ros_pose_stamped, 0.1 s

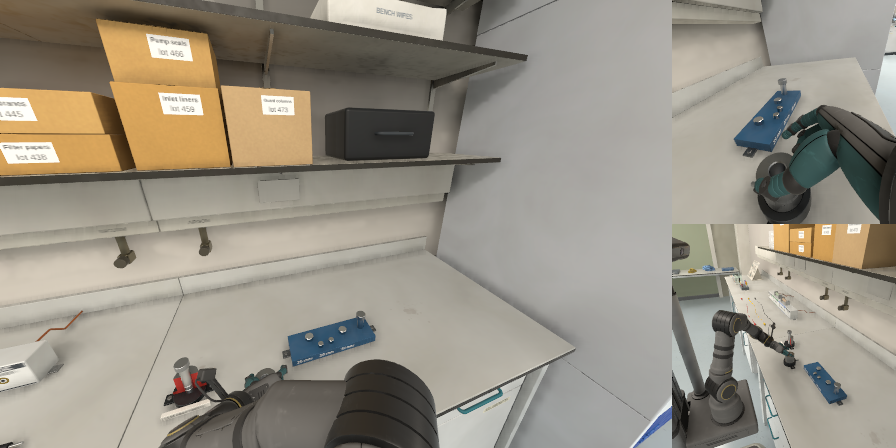R 424 164 82, 81 0 -59, 0 -100 -1, 40, tips 13 3 104, 13 75 105, 5 36 62. Base. Camera 27 130 600, 88 -30 -36, -32 -95 0
pose: {position: {x: 0.4242, y: 0.1639, z: 0.0825}, orientation: {x: -0.890, y: 0.004, z: -0.455, w: 0.005}}
gripper: {position: 0.0397}
thumb: {thumb_x: 0.0129, thumb_y: 0.0033, thumb_z: 0.1041}
index: {index_x: 0.0130, index_y: 0.0747, index_z: 0.1053}
middle: {middle_x: 0.0051, middle_y: 0.0365, middle_z: 0.0622}
base: {forward: 0.0000, left: 0.0000, turn_left: 0.000}

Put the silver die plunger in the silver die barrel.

pose: {position: {x: 0.4390, y: 0.1181, z: 0.0900}, orientation: {x: -0.894, y: 0.018, z: -0.448, w: -0.005}}
gripper: {position: 0.0315}
thumb: {thumb_x: 0.0129, thumb_y: 0.0088, thumb_z: 0.1040}
index: {index_x: 0.0130, index_y: 0.0699, index_z: 0.1053}
middle: {middle_x: 0.0052, middle_y: 0.0367, middle_z: 0.0621}
